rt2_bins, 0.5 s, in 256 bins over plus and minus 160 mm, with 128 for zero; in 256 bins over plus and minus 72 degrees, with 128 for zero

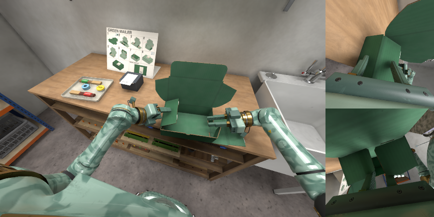R 504 -110 866, -15 93 -33, -99 -13 8, 27. L 472 111 883, 66 -54 -52, 13 -59 79, 63. Base. Head 17 50. Camera 167 23 1297, 62 19 -76, 29 -96 0

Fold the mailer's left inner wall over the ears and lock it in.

0 128 128 128 128 128 128 192 130 121 106 193 141 133 146 128 128 128 128 128
